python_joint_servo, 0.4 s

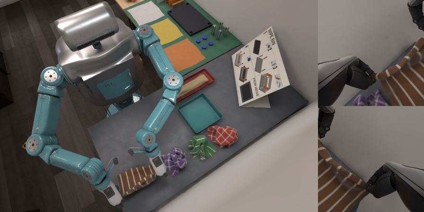R joints 76 41 -65 88 40 -64 47, 670 -240 886, 14 0 -99, 99 1 14, 0, tips 14 43 122, 18 55 125, 5 53 123. L joints 93 2 -92 64 40 -68 75, 669 -28 886, 14 0 -99, -99 -1 -14, 0, tips 16 -48 122, 23 -54 126, 4 -47 122. Torso joints 235. Base. Camera 757 -40 1781, -40 19 -90, 51 86 -5
right.servo_j([1.321, 0.722, -1.129, 1.541, 0.694, -1.110, 0.816])
right.gripper.move(0.000)
right.move_thumb(0.014, 0.043, 0.122)
right.move_index(0.018, 0.055, 0.125)
right.move_middle(0.005, 0.053, 0.123)
left.servo_j([1.626, 0.026, -1.598, 1.125, 0.702, -1.193, 1.301])
left.gripper.move(0.000)
left.move_thumb(0.016, -0.048, 0.122)
left.move_index(0.023, -0.054, 0.126)
left.move_middle(0.004, -0.047, 0.122)
torso.move(0.235)
base.move(0.000, 0.000, 0.000)

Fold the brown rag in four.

right.servo_j([1.395, 0.729, -1.092, 1.583, 0.756, -1.212, 0.789])
right.move_thumb(0.018, 0.063, 0.113)
right.move_index(0.019, 0.039, 0.118)
right.move_middle(0.005, 0.049, 0.121)
left.servo_j([1.687, 0.040, -1.558, 1.162, 0.761, -1.254, 1.264])
left.move_thumb(0.018, -0.065, 0.113)
left.move_index(0.019, -0.036, 0.118)
left.move_middle(0.004, -0.046, 0.121)
